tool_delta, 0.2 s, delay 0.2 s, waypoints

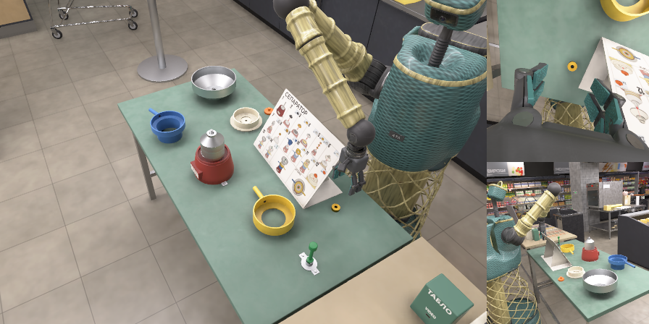R 373 1014 909, 0 100 0, -48 0 87, 77. Base. Camera 1192, 0 71 70, 100 0 0

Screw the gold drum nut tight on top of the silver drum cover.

R499499553501500502500 B500500500
